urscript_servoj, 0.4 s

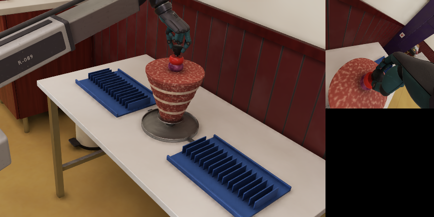R joints 13 102 260 -35 -90 71, 780 -269 350, 1 0 -100, 5 -100 0, 34, tips 17 24 122, 25 72 123, 7 74 123, -8 29 71, -16 30 61. Torso joints 632. Base. Camera -418 -869 886, 76 40 -52, 51 -86 7
servoj([0.2212, 1.7861, 0.260, -0.6153, -1.5715, 1.2308])
rq_move(163)
set_thumb([0.017, 0.024, 0.122])
set_index([0.025, 0.072, 0.123])
set_middle([0.007, 0.074, 0.123])
set_ring([-0.008, 0.029, 0.071])
set_little([-0.016, 0.030, 0.061])
set_torso([0.632])
set_base([0.000, 0.000, 0.0000])

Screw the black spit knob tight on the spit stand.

servoj([0.2063, 1.7751, 0.305, -0.6663, -1.8191, 1.5736])
rq_move(202)
set_thumb([0.017, 0.052, 0.111])
set_index([0.022, 0.056, 0.119])
set_middle([0.006, 0.056, 0.117])
set_ring([-0.008, 0.028, 0.066])
set_little([-0.016, 0.030, 0.058])
set_base([0.000, 0.000, 0.0002])
